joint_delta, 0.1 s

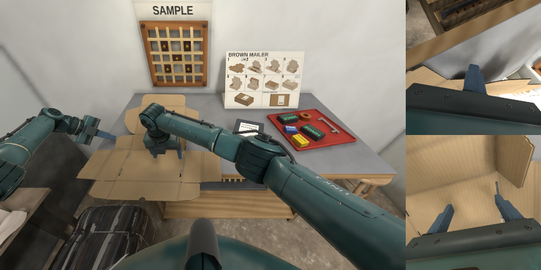R joints 70 -17 -76 47 54 -87 65, 514 136 883, 16 -1 -99, -5 -100 1, 86. L joints 62 39 -47 27 103 -75 33, 624 400 875, 35 -58 -73, 76 -29 59, 0. Torso joints 415. Base. Head 0 42. Camera 113 0 1349, 74 0 -67, 0 -100 0

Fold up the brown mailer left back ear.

R499502500505499499503500 L500501500501500501501500 B500500500
